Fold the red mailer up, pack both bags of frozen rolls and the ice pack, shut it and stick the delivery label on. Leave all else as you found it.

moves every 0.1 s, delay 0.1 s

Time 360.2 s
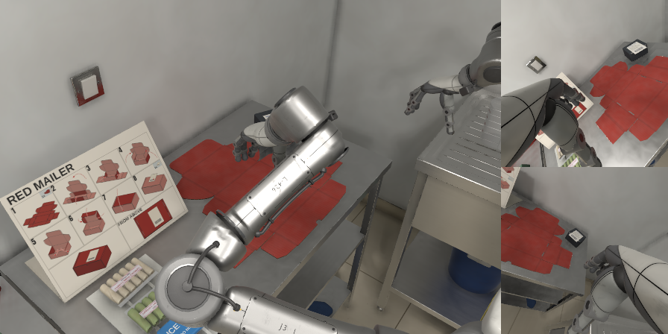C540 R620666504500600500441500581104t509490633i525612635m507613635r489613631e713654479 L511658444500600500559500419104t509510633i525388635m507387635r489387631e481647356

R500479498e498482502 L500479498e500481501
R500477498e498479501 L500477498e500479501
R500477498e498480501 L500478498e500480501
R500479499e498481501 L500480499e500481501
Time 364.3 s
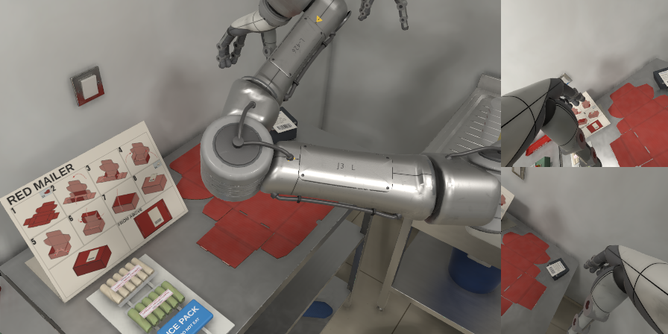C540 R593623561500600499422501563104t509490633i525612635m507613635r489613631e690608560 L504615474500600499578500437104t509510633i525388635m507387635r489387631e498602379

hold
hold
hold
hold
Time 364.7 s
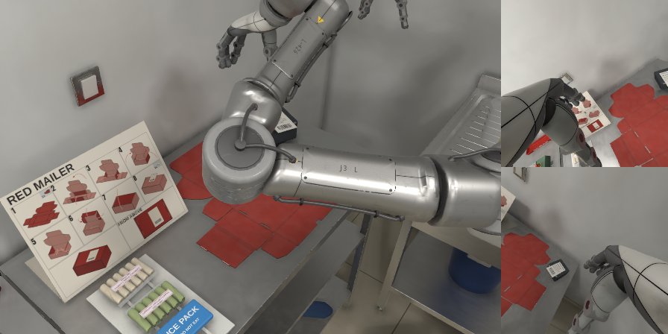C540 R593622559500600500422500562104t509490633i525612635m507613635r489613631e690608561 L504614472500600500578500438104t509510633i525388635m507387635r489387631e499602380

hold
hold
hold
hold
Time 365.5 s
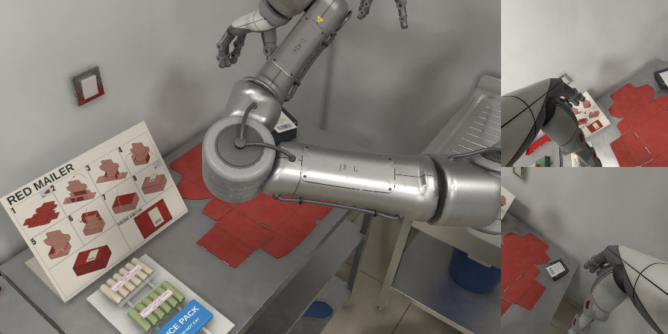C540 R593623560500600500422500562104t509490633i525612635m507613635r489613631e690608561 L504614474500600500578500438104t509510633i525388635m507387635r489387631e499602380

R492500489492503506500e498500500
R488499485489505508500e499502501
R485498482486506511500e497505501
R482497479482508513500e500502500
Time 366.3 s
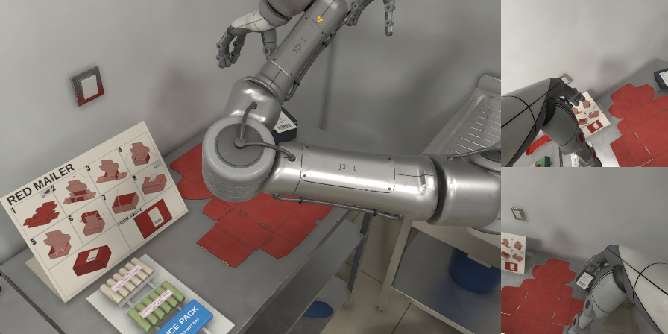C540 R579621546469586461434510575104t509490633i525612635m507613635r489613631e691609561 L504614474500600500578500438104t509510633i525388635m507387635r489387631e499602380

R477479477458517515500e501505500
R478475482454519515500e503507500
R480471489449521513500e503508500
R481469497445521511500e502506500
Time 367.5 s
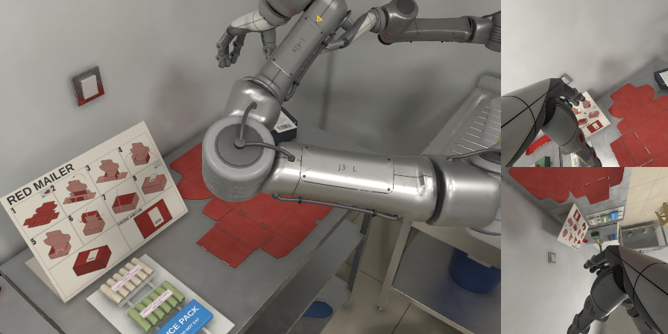C540 R543621545409464519462557427104t509490633i525612635m507613635r489613631e683635561 L504614474500600500578500438104t509510633i525388635m507387635r489387631e499602381

R470566510432526488500e464539489
R476573502440525485500e465536487
R489580504443527483500e472530487
R505578516445532483500e484523490
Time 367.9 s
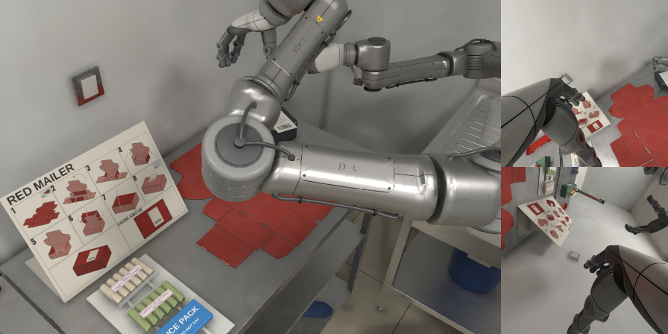C540 R530654552424528559435480426104t509490633i525612635m507613635r489613631e669653557 L504614474500600500578500438104t509510633i525388635m507387635r489387631e499602380

R518572522448535484500e491518491
R525567518454536486500e494515492
R527561510460534487500e495514492
R526555503465532488500e495512493
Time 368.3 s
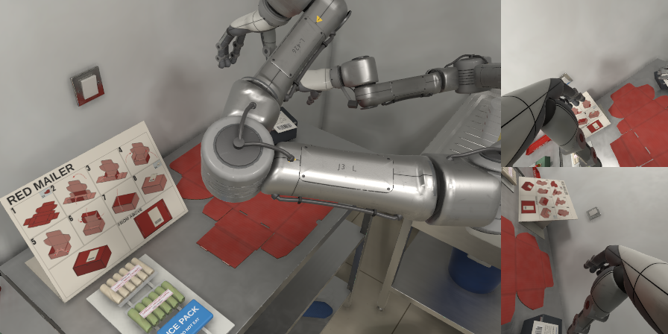C540 R537689559464583542407464492104t509490633i525612635m507613635r489613631e666662552 L504614474500600500578500438104t509510633i525388635m507387635r489387631e499602380

R525547498471529489500e495511494
R524539496477525489500e495510494
R521531494482521490500e495508495
R517524494486517492500e495505496
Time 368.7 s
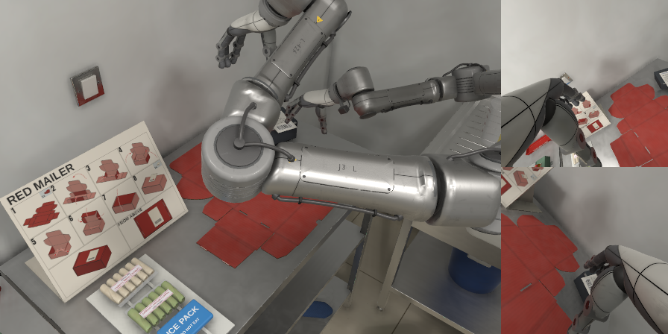C540 R549711558491599509411488544104t509490633i525612635m507613635r489613631e665667550 L504614474500600500578500438104t509510633i525388635m507387635r489387631e499602380

R514517495490513494500e496504497
R509510496494508496500e496503498
R504504498497504498500e496501499
hold
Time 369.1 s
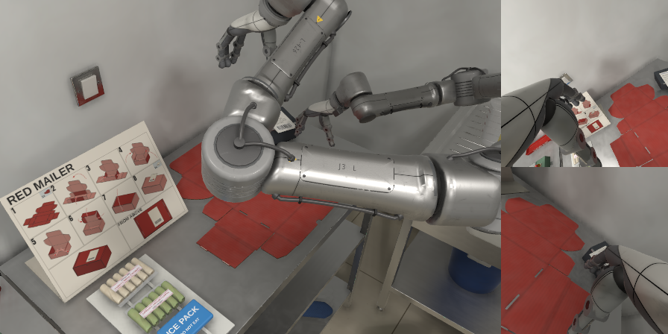C540 R555719555500600494421504561104t509490633i525612635m507613635r489613631e665669548 L504614474500600500578500438104t509510633i525388635m507387635r489387631e499602380

hold
hold
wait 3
R502498498
hold
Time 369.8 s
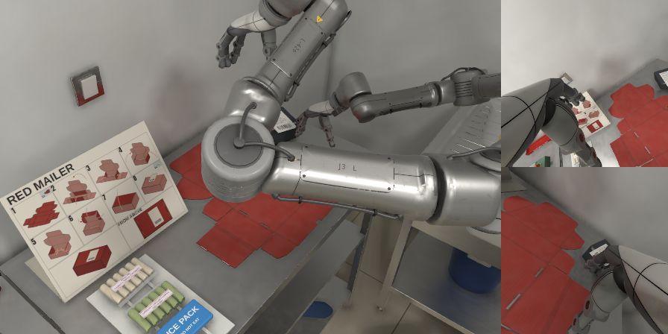C540 R555720555501600492422506562104t509490633i525612635m507613635r489613631e664669548 L504614474500600500578500438104t509510633i525388635m507387635r489387631e499602380

hold
hold
L496514501501495495500e500500496
L490529502503489489500e499507491
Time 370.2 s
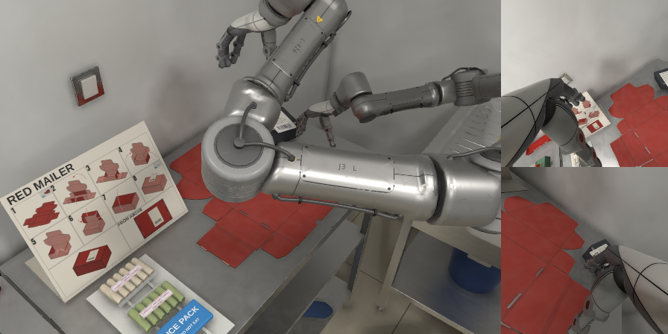C540 R556720555501600492422506562104t509490633i525612635m507613635r489613631e665669548 L504614474500600500578500438104t509510633i525388635m507387635r489387631e499602380

L487534502504486487500e498517493
L487534502504486487500
R500499499 L488535502503487488500
L489535502503487488500
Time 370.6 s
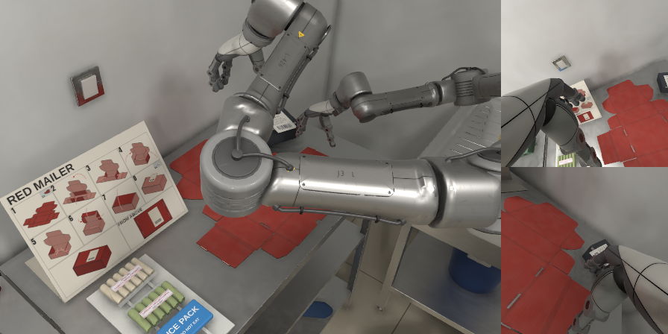C540 R555720555501600492422506562104t509490633i525612635m507613635r489613631e665668548 L499628476517598506587487453104t509510633i525388635m507387635r489387631e498607377

L489534502504487488500
L489534503504487488500
L489534502504486488500
L489534502504486488500
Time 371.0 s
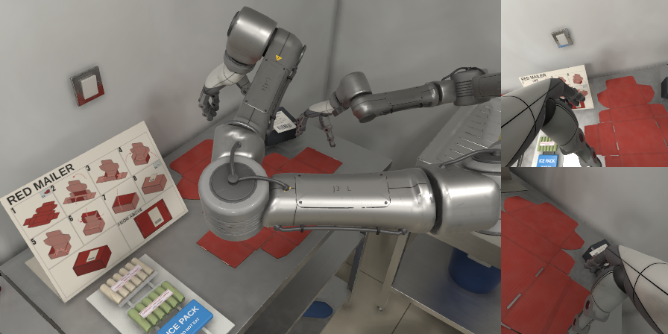C540 R555720555501600492422506562104t509490633i525612635m507613635r489613631e665668548 L495643477533593516591472469104t509510633i525388635m507387635r489387631e498618376

L489535502503487488500
L489535502503487487500e504530501
L490535502504487487500e504529501
L490535502504487488500
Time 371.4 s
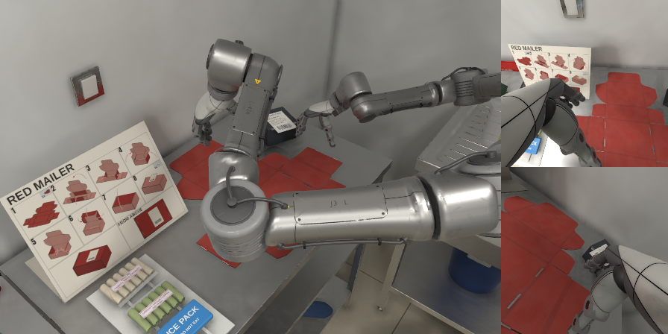C540 R555720555501600492422506562104t509490633i525612635m507613635r489613631e665668548 L490658479546584528589456485104t509510633i525388635m507387635r489387631e499629374

L490535502503487488500
L490534502503486488500
L490535502503486488500
L490535502504486488500
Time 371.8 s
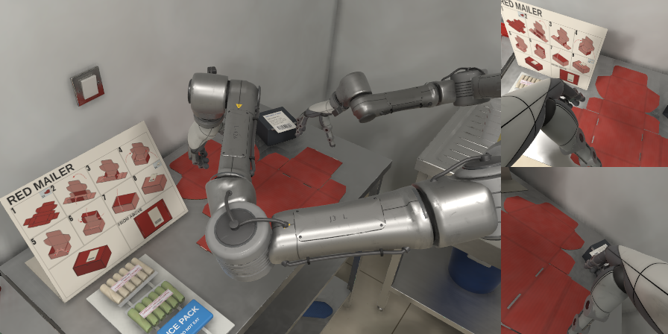C540 R555720555501600492422506562104t509490633i525612635m507613635r489613631e665669548 L485674481555573542580440500104t509510633i525388635m507387635r489387631e501640374

L490535502504487488500
L490535502503487488500
L489535502503486488500
R501501500 L489533503503486488500
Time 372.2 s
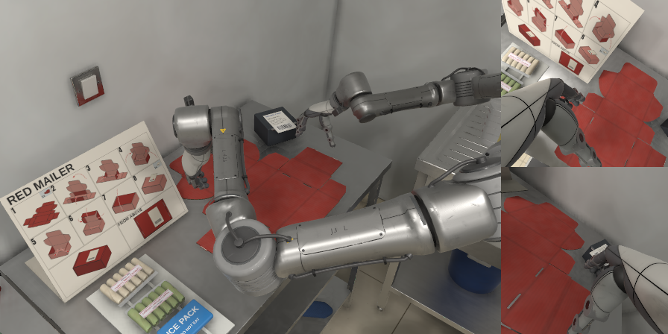C540 R555720555501600492422506562104t509490633i525612635m507613635r489613631e665669548 L481689483558559556566425511104t509510633i525388635m507387635r489387631e504650374

R499508501 L488532503503486488500
R496516503 L487532503503487488500
R495520504 L486531505504487488500
R495520504 L485530506504486488500
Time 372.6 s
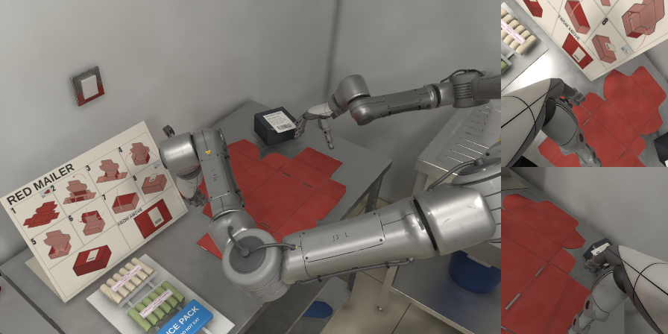C540 R554723556501600492422506562104t509490633i525612635m507613635r489613631e664670547 L475703485555545570547414519104t509510633i525388635m507387635r489387631e508658377

R495520504 L484530505503486488500
R496518503 L485526504502487489500
R498511502 L492516503501492494500
hold
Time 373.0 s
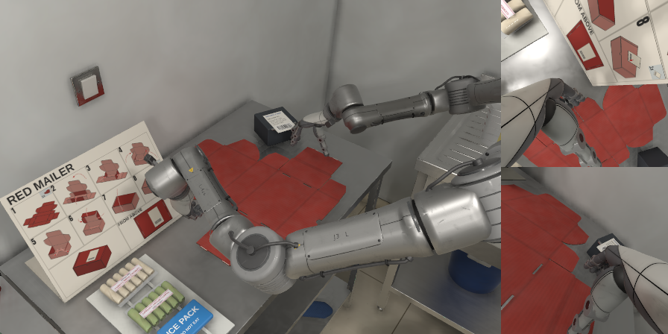C540 R552732558501600492422506562104t509490633i525612635m507613635r489613631e661674544 L467715488547532582526406521104t509510633i525388635m507387635r489387631e511663385

L501498499500499500500
L502498498
R501501499 L502502499
R499513500 L502519498
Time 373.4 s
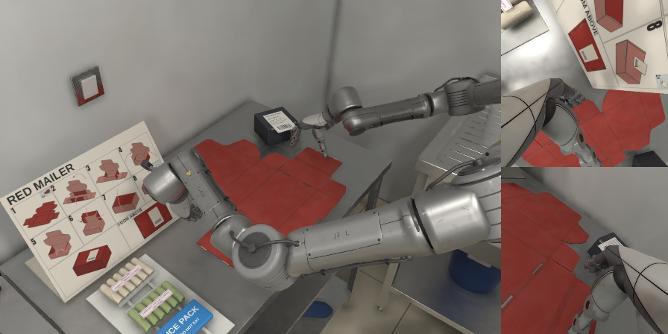C540 R552733558501600492422506562104t509490633i525612635m507613635r489613631e661674544 L467717489545531584524405522104t509510633i525388635m507387635r489387631e512664386

R497523501 L503535496e507508513
R498521501 L503528497e506505511
R499512500 L501510498
R501507499 L502501498
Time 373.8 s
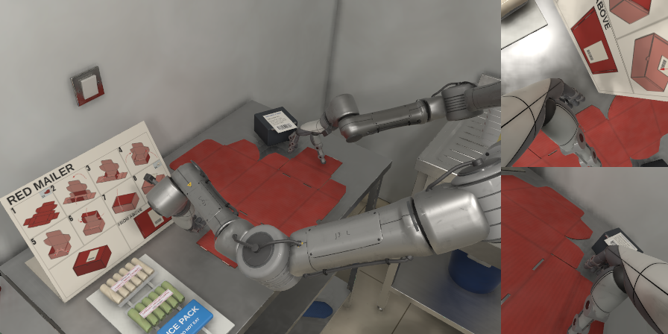C540 R550741558501600492422506562104t509490633i525612635m507613635r489613631e659677542 L467728488546530584524405521104t509510633i525388635m507387635r489387631e514667389

R502506498 L502500498
R502504499
L501499500
hold
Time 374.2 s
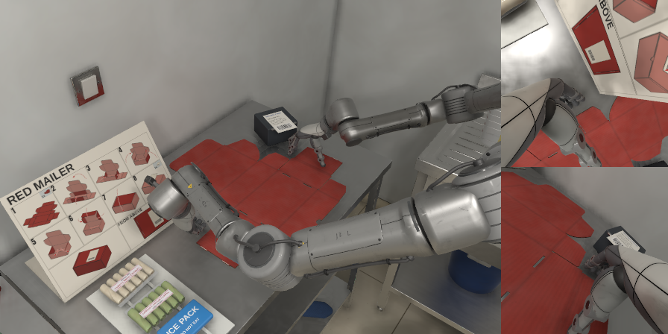C540 R551743558500600493422505562104t509490633i525612635m507614635r489613631e659679540 L467728487545531584524405522104t509510633i525388635m507387635r489387631e514667389

Rm500499501
Rm500499501
hold
R501502499499500499500 L502498500
L502497500
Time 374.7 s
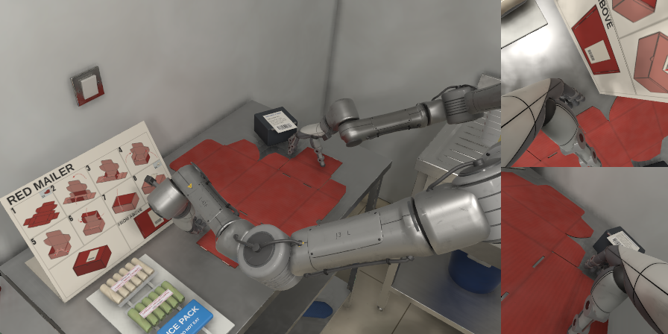C540 R550743558500600494422504562104t509490633i525612635m507613635r489613631e659679540 L467728488545531584524405522104t509510633i525388635m507387635r489387631e514667389

L502498499
Rm500500501
hold
hold
R502501500m500500501 L501502500
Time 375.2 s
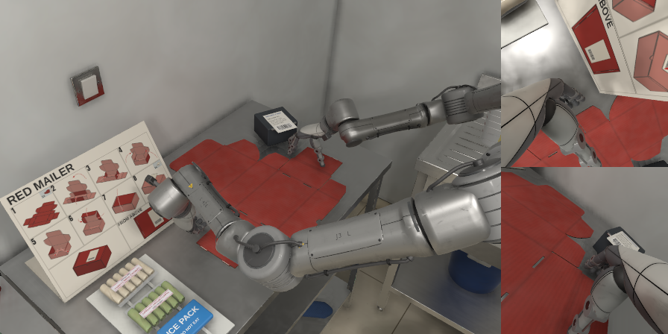C540 R550743558500600494422504562104t509490633i525612635m506612635r489613631e659679540 L468728488545531584524405522104t509510633i525388635m507387635r489387631e514667389

R504500499 L503505499
R511500493e506497503 L511504493
R519500486 L519501486
R524500481 L523499481
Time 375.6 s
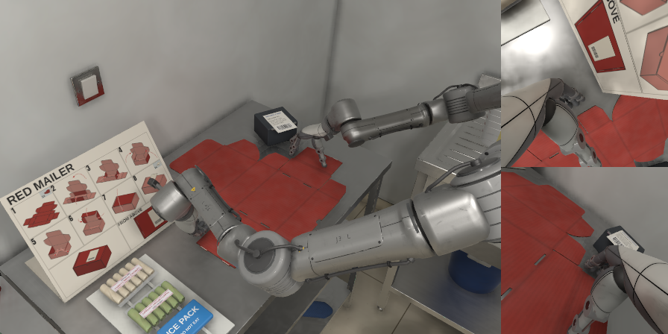C540 R553743557500600493422504562104t509490633i525612635m507615636r489613631e661678541 L470730486545531584524405522104t509510633i525388635m507389636r489387631e515668386

R525500481m499496501 L524498481
R521500483 L521499484
R518500486m500497500 L518500487
R516501487 L516500487
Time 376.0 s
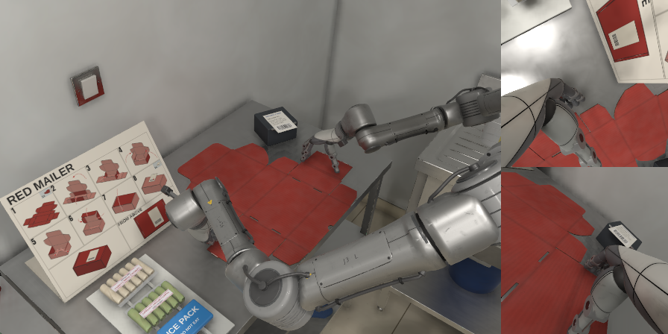C540 R562743549500600493422504562104t509490633i525612635m506613636r489613631e670680540 L479730479545531584524406522104t509510633i525388635m507388635r489387631e517673373

R516501487 L516499487
R517500487m500497500 L516499487
R517500487 L516499488
R511500492 L510499492
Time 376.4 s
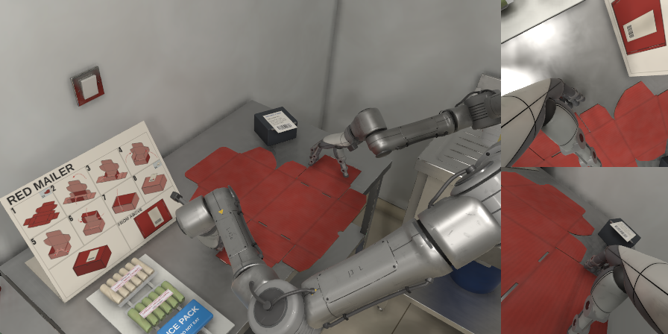C540 R568743545500600493422504562104t509490633i525612635m506613635r489613631e676681538 L485730474545531584524406522104t509510633i525388635m507388635r489387631e519675364

R504498497t500502500i500498500r500498500 L502498499
R500488497500499500500m500498500e498493506 L490492510
R500478495501499501500t500503500i500499500m500498500e500491508 L480486520
R500481493502498502500t500503501i500498501m500499500r500497500 L475489526
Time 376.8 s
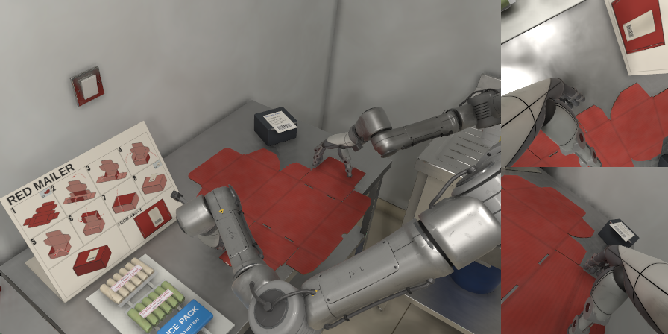C540 R570739542500600493421504562102t509492633i525610635m506610635r489611631e679681539 L484727475545531584524405522104t509510633i525388635m507387635r489387631e519674363

R500489491502498502500t500509502i500494501m500498500r500495500 L476496529
R500494490502498502500t500502500i500498500m500499500r500499500 L483502531
R500496490502498503500t500502499i500497499m500496500r500498500 L491505529
R500497491502498503500t500501499i500497499m500495500r500495500 L498503518
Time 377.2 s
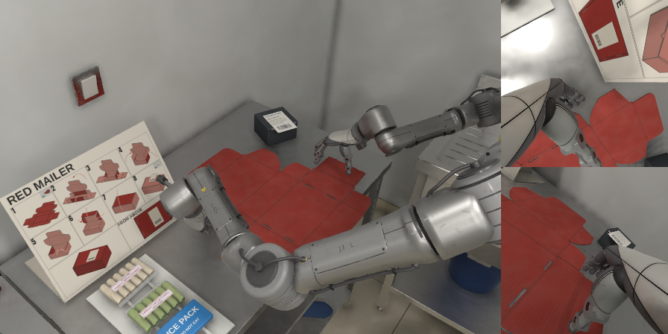C540 R570735539497600497420500560094t510497634i525606636m506608635r489608631e680680539 L475727488546530583524405521104t509510633i525388635m507387635r489387631e515670381

R499497491502498502500t501504500i500496500m500495500
R499497490502497502500t501504500i500496500m500495500r500495500 L501499499
R499498490502497503500t500507501i500495501m500498500r500495500
R499498491502498503500t501521500i500487501m500494500r500495500
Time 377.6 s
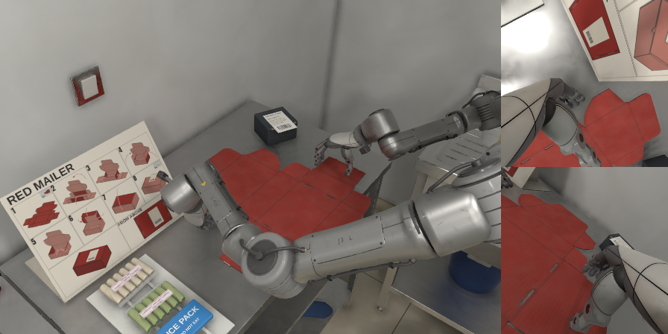C540 R569734535493600499418495556083t511502634i525601635m506602635r489602631e681682538 L475728491546531584524405522104t509510633i525388635m507387635r489387631e516670387

R500498492502498502500t500502500i500498500m500497500r500498500
R500499495t499502500i500499500m500497500r500499500
Rt499491499i500504499
hold
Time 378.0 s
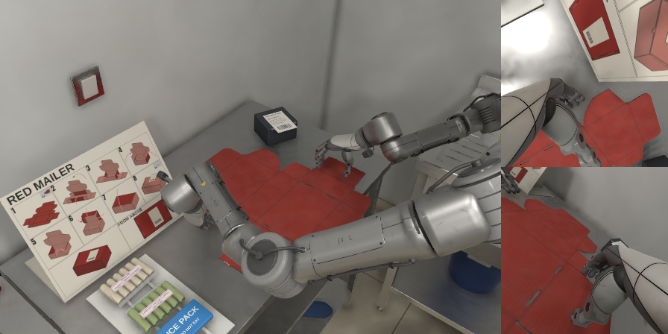C540 R568734533491600501417492554071t512509634i525595636m506598635r489598631e682683536 L475728492545531584524405522104t509510633i525388635m507387635r489387631e516670387

R501499499
Rt500499500
hold
R501499497500500501500t500502500i500499500r500497500
R500499494501499502500t500507500i500496500m500498500
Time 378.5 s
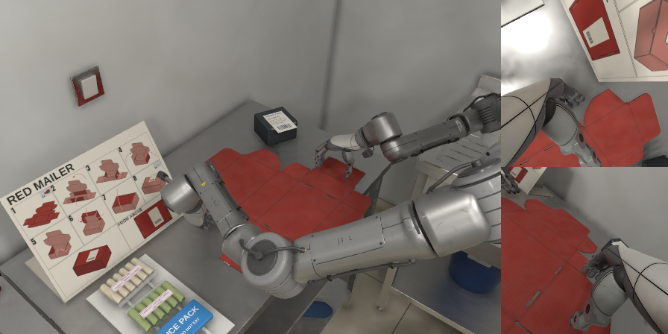C540 R568734533491600501416492554076t511505634i525597635m506598635r489598631e682683536 L474728491545531584524405522104t509510633i525388635m507387635r489387631e516670387

R499498491502498503500t500502500i500498500m500499500r500499500
R499498490502498503500t500503500i500496500m500496500r500497500
R500498491502498502500t501504500i500495500m500495500r500495500
R500498491502498502500m500495500r500495500
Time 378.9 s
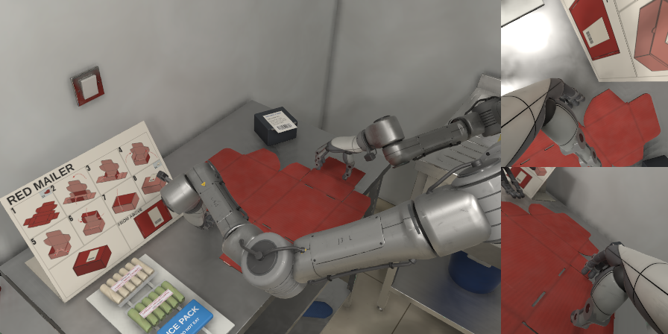C540 R568733530488599503416488552070t512509634i525594635m506596635r489595631e683685534 L474728491545531584524405522104t509510633i525388635m507387635r489387631e516670387

R499498491503498503500t501505500i500495500m500495500r500495500
R499498491502498503500m500495500r500496500
R499498491502498502500t501504500i500495500m500495500r500495500
R499498491502497502500t500502500i500499500m500499500r500496500
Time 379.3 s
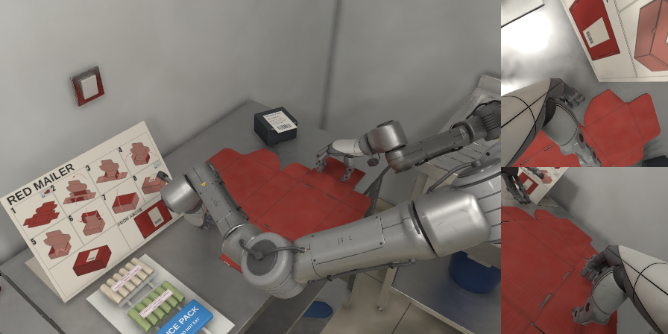C540 R567733526484599506415483549057t513514634i525587635m506589635r489588631e683687532 L474728491545531584524405522104t509510633i525388635m507387635r489387631e516670387

R500499491502497503500t501513498i500492499m500496499r500495500e500501498
R500498490502498503500t500500501i500499500m500498500r500499500e500502498
R500498490502498503500t500501500i500497500m500495500r500497500
R500499489503498503500t500501501i500497501m500496501r500496500
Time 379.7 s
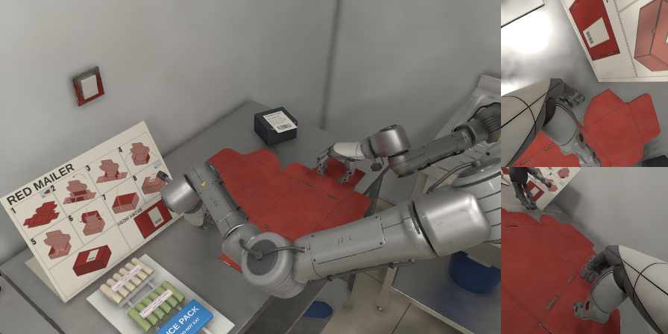C540 R566732523480598509414478546045t514522633i525581635m506584635r489583631e684688531 L474728491545531584524405522104t509510633i525388635m507387635r489387631e516670387

R500499488503497503500m500495500r500495500
R500499487503497504500t501504500i500495500m500495500r500495500
R501499485503497505500t501504500i500494500m501494500r500495500
R502499481504496505500t501504500m501495500r500495500
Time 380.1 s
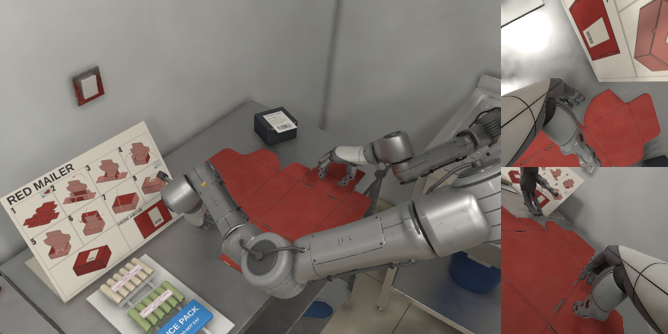C540 R566732518475596512413472541039t514523634i525578636m506579635r489578631e685690528 L474728491545531584524405522104t509510633i525388635m507387635r489387631e516670387

R503500474506495507500t501504500i500495500m500495500r500495500
R505502463508493510500t501504500m500496500e512515475
R507504455509491512500t501504500i500495500m500495500r500496500e516517469
R509504451510491513500t501504500i500497500e518517465
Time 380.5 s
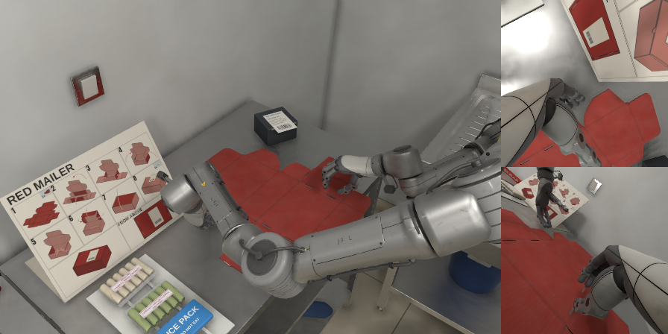C540 R566732509466593517414462534029t515527634i525572636m507573636r489572631e689696520 L474728491545531584524405522104t509510633i525388635m507387635r489387631e516670387

R509505450511491514500t501504500i500496500m500496500r500496500e517515463
R508505449511491514500t501504500e515512466
R507505460508492511500t500503499i500497499m500498499e509508478
R504503481t501510497i499493498m500496498e504503492
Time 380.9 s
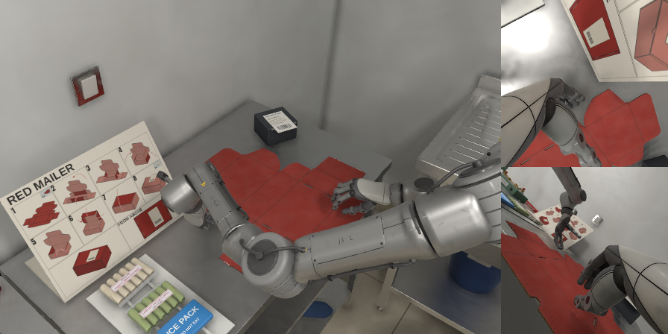C540 R569733486444579526421440513018t516533634i525567636m507567636r489568631e697702504 L475728491545531584524405522104t509510633i525388635m507387635r489387631e516670387

R501501496t500501500i501500500m500499500
Rt500502500i500499500m500499500
Rt500507498i500496499m500498500
Rt500498501i500502501m500501501
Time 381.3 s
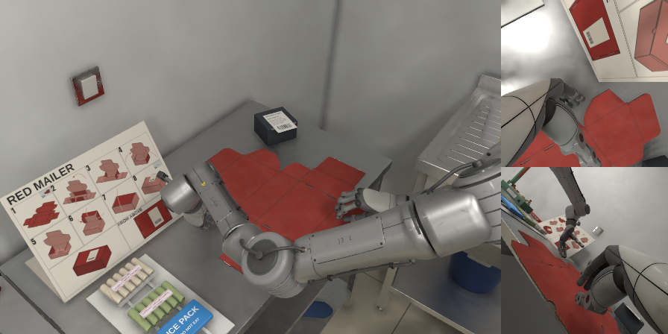C540 R569734481440575526423436508011t516537633i525564635m507565635r489567631e698703502 L474728491545531584524405522104t509510633i525388635m507387635r489387631e516670387

R501501499m500502501
R502511498t499494502
R503521498
R502518499
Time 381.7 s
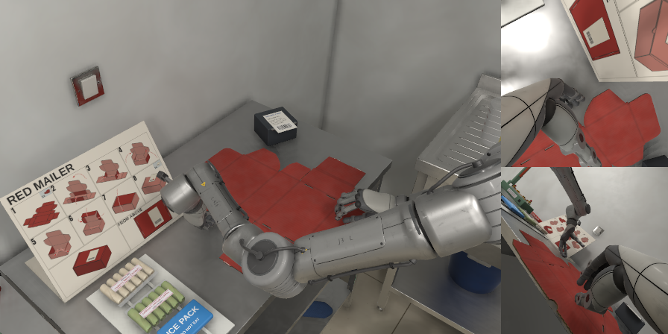C540 R569736481440576526423436508014t516536634i525566636m507566636r489567631e698703501 L474728491545531584524405522104t509510633i525388635m507387635r489387631e516670387

R501510500
R501506500
R501506500
R500506499t499497501
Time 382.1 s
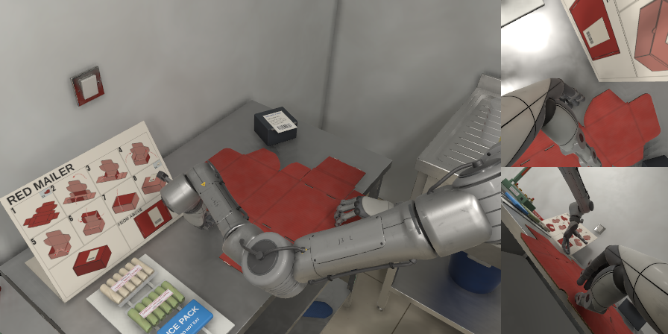C540 R570741481440575526424436508013t516537634i525566636m507566636r489567631e698704500 L474728491545531584524405522104t509510633i525388635m507387635r489387631e516670387

R500506499
R500505500t499494502
Rt499493502
Rt499492502
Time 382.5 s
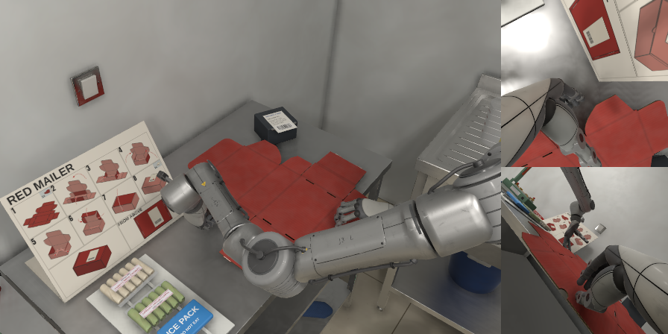C540 R570743481440575526423436508010t517539633i525566636m507566636r489567631e698704500 L475728491545531584524405522104t509510633i525388635m507387635r489387631e516670387

Rt498492502
Rt498491502 L502499501501500500500
L503497509507502498500
Rt498490502 L507496519513504496500
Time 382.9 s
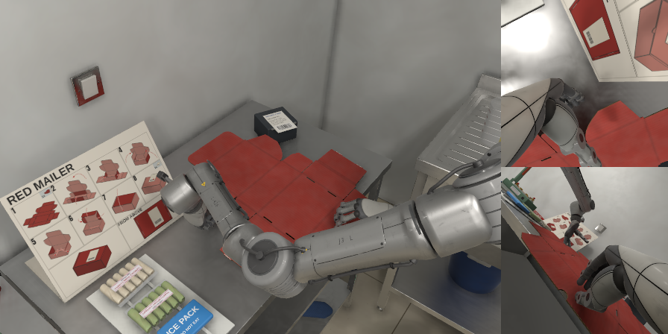C540 R570743481440575526423436508011t517539634i525566636m507566636r489567631e698704500 L475728492545530584524405521104t509510633i525388635m507387635r489387631e516670387

R500502500t498489502 L514497527512504496500
L520497530509502496500
R501499500t498488501 L523497530507500496500e508504519
R501495500 L523498527506500497500e508504517
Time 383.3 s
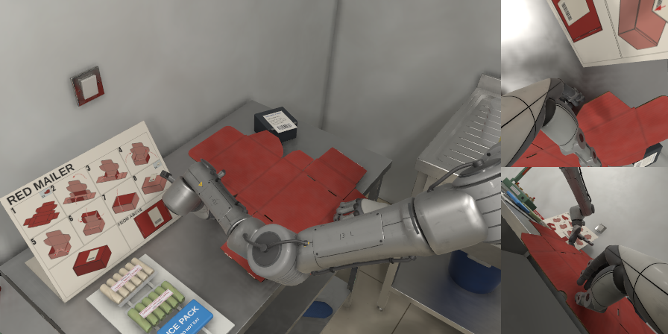C540 R570744481440576526423436508013t516537634i525566636m507566636r489567631e697704500 L480726502551513585519402504104t509510633i525388635m507387635r489387631e519672396

R501494500 L515498517504500498500e506502513
R501494500 L506499505
R501493499t499497501
R499491500t500499501
